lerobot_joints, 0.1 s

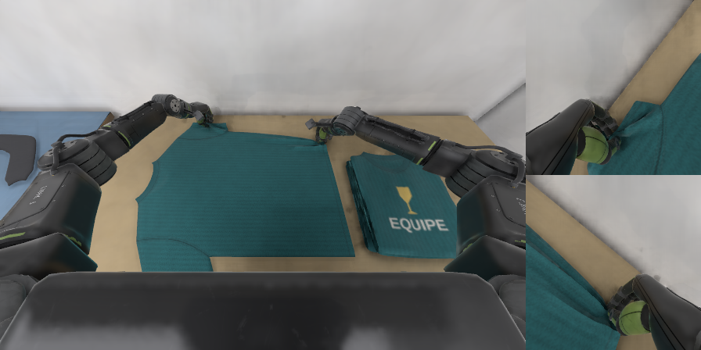R joints 68 44 -83 87 44 -56 55, 596 -231 15, 1 -1 -100, 100 0 1, 0, tips 15 50 121, 19 59 126, 3 57 126, -12 51 122, -28 53 109. L joints 69 33 -77 50 84 -35 -12, 696 244 15, 12 -5 -99, -91 40 -13, 3, tips 16 -44 121, 21 -61 125, 4 -64 126, -13 -58 121, -27 -59 109. Torso joints 394. Base. Head 0 57. Camera 93 0 548, 54 0 -84, 0 -100 0
{"right_j1.pos": 68.2, "right_j2.pos": 44.5, "right_j3.pos": -83.5, "right_j4.pos": 87.4, "right_j5.pos": 44.1, "right_j6.pos": -55.7, "right_j7.pos": 55.3, "right_grip.pos": 0, "right_thumb_x.pos": 14.6, "right_thumb_y.pos": 49.6, "right_thumb_z.pos": 120.5, "right_index_x.pos": 19.2, "right_index_y.pos": 58.6, "right_index_z.pos": 125.8, "right_middle_x.pos": 3.1, "right_middle_y.pos": 57.0, "right_middle_z.pos": 125.9, "right_ring_x.pos": -12.1, "right_ring_y.pos": 50.7, "right_ring_z.pos": 121.8, "right_little_x.pos": -27.6, "right_little_y.pos": 53.1, "right_little_z.pos": 108.8, "left_j1.pos": 68.8, "left_j2.pos": 32.6, "left_j3.pos": -77.4, "left_j4.pos": 50.0, "left_j5.pos": 84.4, "left_j6.pos": -35.1, "left_j7.pos": -12.5, "left_grip.pos": 4, "left_thumb_x.pos": 16.0, "left_thumb_y.pos": -44.0, "left_thumb_z.pos": 121.3, "left_index_x.pos": 21.4, "left_index_y.pos": -60.9, "left_index_z.pos": 125.0, "left_middle_x.pos": 3.8, "left_middle_y.pos": -63.9, "left_middle_z.pos": 125.5, "left_ring_x.pos": -12.5, "left_ring_y.pos": -57.6, "left_ring_z.pos": 121.3, "left_little_x.pos": -27.1, "left_little_y.pos": -58.7, "left_little_z.pos": 109.4, "t1.pos": 393.6, "forward.pos": 0.0, "left.pos": 0.0, "turn_left.pos": 0.0, "pan.pos": 0.0, "tilt.pos": 57.4}

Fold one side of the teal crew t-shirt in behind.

{"right_j1.pos": 68.1, "right_j2.pos": 44.5, "right_j3.pos": -83.5, "right_j4.pos": 87.3, "right_j5.pos": 44.0, "right_j6.pos": -55.6, "right_j7.pos": 55.3, "right_grip.pos": 0, "right_thumb_x.pos": 20.5, "right_thumb_y.pos": 76.2, "right_thumb_z.pos": 103.9, "right_index_x.pos": 19.3, "right_index_y.pos": 36.0, "right_index_z.pos": 115.4, "right_middle_x.pos": 4.6, "right_middle_y.pos": 44.5, "right_middle_z.pos": 119.8, "right_ring_x.pos": -12.1, "right_ring_y.pos": 51.1, "right_ring_z.pos": 121.8, "right_little_x.pos": -27.5, "right_little_y.pos": 53.0, "right_little_z.pos": 108.8, "left_j1.pos": 68.8, "left_j2.pos": 32.9, "left_j3.pos": -77.6, "left_j4.pos": 50.4, "left_j5.pos": 84.1, "left_j6.pos": -35.6, "left_j7.pos": -11.8, "left_grip.pos": 0, "left_thumb_x.pos": 17.0, "left_thumb_y.pos": -55.2, "left_thumb_z.pos": 116.5, "left_index_x.pos": 20.8, "left_index_y.pos": -50.2, "left_index_z.pos": 121.1, "left_middle_x.pos": 4.1, "left_middle_y.pos": -56.0, "left_middle_z.pos": 122.6, "left_ring_x.pos": -12.4, "left_ring_y.pos": -55.6, "left_ring_z.pos": 120.7, "left_little_x.pos": -27.2, "left_little_y.pos": -59.4, "left_little_z.pos": 109.4, "t1.pos": 393.4, "forward.pos": 0.1, "left.pos": 0.0, "turn_left.pos": 0.0, "pan.pos": 0.0, "tilt.pos": 57.4}
